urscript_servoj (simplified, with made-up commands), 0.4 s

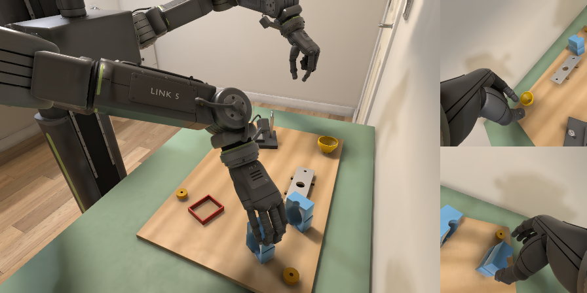R joints 108 28 -125 81 71 -64 94, 653 -209 885, 0 0 -100, 84 -55 0, 63, tips 13 2 104, 18 77 105, 3 77 105, -10 78 102, -23 76 91. L joints 117 48 -115 89 99 -49 25, 614 205 1002, -3 -12 -99, -95 30 -1, 6, tips 13 -26 104, 13 -53 105, 5 -36 63, -8 -34 56, -18 -33 50. Torso joints 631. Base. Camera 736 -518 1261, -38 73 -57, 90 44 -4
right: servoj([1.8904, 0.4930, -2.1879, 1.4090, 1.2391, -1.1209, 1.6358])
right: rq_move(57)
right: set_thumb([0.013, 0.002, 0.104])
right: set_index([0.018, 0.077, 0.105])
right: set_middle([0.003, 0.077, 0.105])
right: set_ring([-0.010, 0.078, 0.102])
right: set_little([-0.023, 0.076, 0.091])
left: servoj([2.0484, 0.8329, -1.9994, 1.5555, 1.7343, -0.8607, 0.4398])
left: rq_move(235)
left: set_thumb([0.013, -0.026, 0.104])
left: set_index([0.013, -0.053, 0.105])
left: set_middle([0.005, -0.036, 0.063])
left: set_ring([-0.008, -0.034, 0.056])
left: set_little([-0.018, -0.033, 0.050])
set_torso([0.631])
set_base([0.000, 0.000, 0.0000])

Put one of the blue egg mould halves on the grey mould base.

right: servoj([1.8939, 0.4956, -2.1874, 1.4138, 1.2394, -1.1229, 1.6360])
right: rq_move(56)
right: set_thumb([0.013, 0.001, 0.104])
right: set_middle([0.003, 0.078, 0.105])
right: set_ring([-0.010, 0.077, 0.102])
right: set_little([-0.024, 0.079, 0.090])
left: servoj([1.9565, 0.7381, -2.0087, 1.3600, 1.7796, -0.8300, 0.1799])
left: rq_move(236)
left: set_ring([-0.009, -0.034, 0.056])
left: set_little([-0.018, -0.033, 0.051])
set_base([0.000, 0.000, -0.0001])
